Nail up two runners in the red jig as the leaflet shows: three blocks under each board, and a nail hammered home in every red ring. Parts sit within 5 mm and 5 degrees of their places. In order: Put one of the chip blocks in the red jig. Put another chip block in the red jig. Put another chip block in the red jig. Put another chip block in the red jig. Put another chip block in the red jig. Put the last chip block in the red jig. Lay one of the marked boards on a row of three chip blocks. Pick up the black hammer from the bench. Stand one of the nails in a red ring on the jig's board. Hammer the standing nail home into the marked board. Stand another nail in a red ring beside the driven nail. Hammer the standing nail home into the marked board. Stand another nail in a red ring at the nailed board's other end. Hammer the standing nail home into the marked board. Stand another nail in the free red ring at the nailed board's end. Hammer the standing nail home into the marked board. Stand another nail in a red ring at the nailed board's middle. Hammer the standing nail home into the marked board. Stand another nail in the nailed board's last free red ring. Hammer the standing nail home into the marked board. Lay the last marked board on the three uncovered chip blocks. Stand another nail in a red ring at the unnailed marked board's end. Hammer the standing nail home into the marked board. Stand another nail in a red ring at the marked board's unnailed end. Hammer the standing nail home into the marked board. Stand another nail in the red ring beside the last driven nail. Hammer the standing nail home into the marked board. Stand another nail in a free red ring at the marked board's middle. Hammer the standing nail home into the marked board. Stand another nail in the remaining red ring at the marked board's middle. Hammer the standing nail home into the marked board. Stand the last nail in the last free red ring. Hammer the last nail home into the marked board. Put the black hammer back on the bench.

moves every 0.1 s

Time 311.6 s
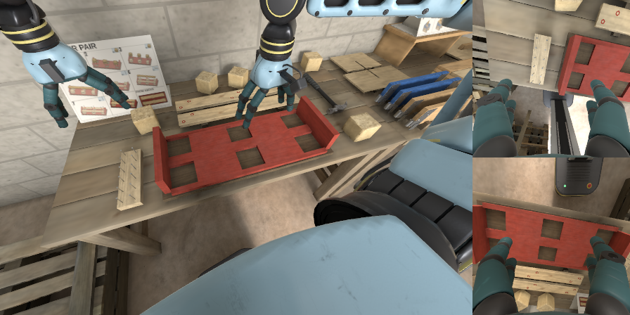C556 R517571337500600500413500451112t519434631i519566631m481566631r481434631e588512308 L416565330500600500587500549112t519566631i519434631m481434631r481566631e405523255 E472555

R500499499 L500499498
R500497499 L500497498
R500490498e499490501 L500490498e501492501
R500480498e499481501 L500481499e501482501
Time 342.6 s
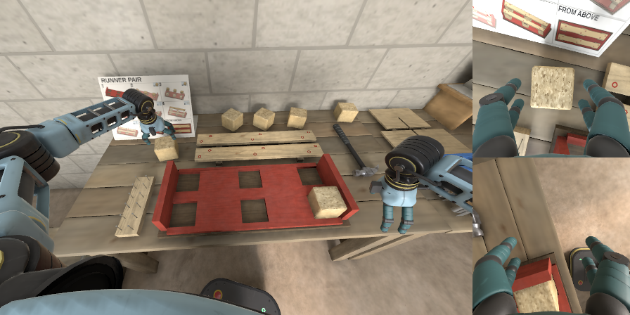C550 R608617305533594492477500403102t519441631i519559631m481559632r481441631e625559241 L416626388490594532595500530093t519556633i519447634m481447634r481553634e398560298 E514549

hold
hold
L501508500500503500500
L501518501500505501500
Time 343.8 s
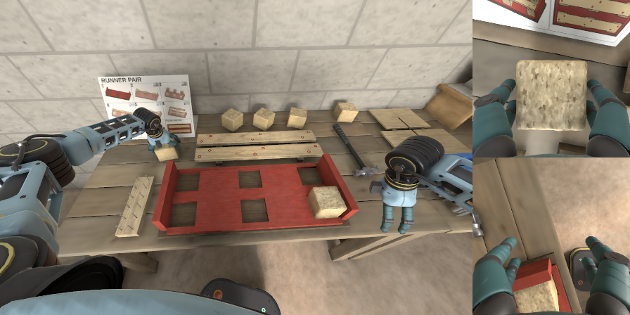C550 R608617305533594492477500403102t519441631i519559631m481559632r481441631e625559241 L416642388491594533597500526106t519561631i519439631m481439631r481561631e401566300 E514549

hold
Lt500496500i500504500m500504500r500496500
Lt500496500i500504500m500504500r500496500
Lt500496500i500504500m500504500r500496500
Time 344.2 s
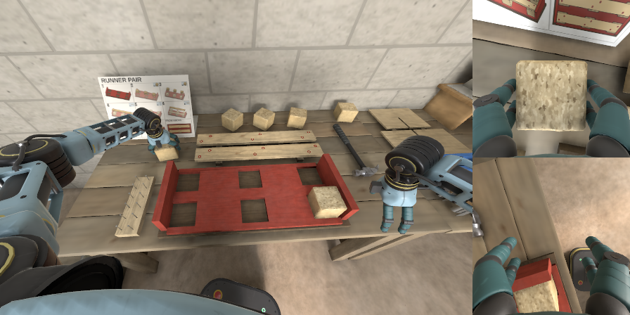C550 R608617305533594492477500403102t519441631i519559631m481559632r481441631e625559241 L416642388491594533597500526094t519555631i519445631m481445631r481555631e401566300 E514549

Lt500496500i500504500m500504500r500496500
Lt500496500i500504500m500504500r500496500
Lt500496500i500504500m500504500r500496500
Lt500501500i500499500m500499500r500496500
Lt500495501i500508501m500509501r500492501
Lt500483500i500527500m500527500r500475500
Lt500472498i500543495m500543495r500458495
Lt500470498i500545493m500546493r500454493
Lm500545493
Lt500471498
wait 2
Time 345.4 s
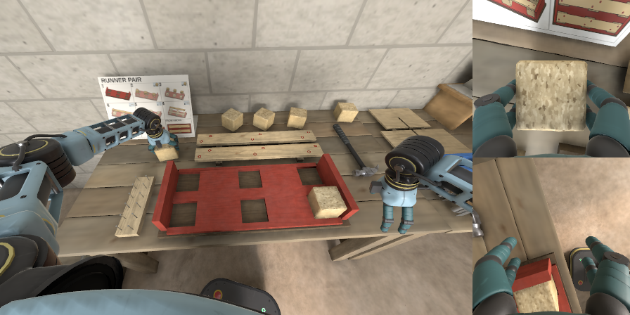C550 R608617305533594492477500403102t519441631i519559631m481559632r481441631e625559241 L416642388491594533597500526083t519550631i519450632m481450631r481550632e401566300 E514549

L500489499
L500478499
L500459499
L501444498
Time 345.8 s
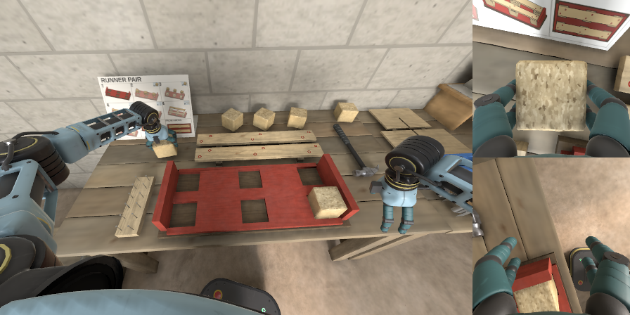C550 R608617305533594492477500403102t519441631i519559631m481559632r481441631e625559241 L416634388491594533597501526083t519550631i519450632m481450631r481550632e400564298 E514549

L501434498
L503433497
L512445490500501500500
L523459482
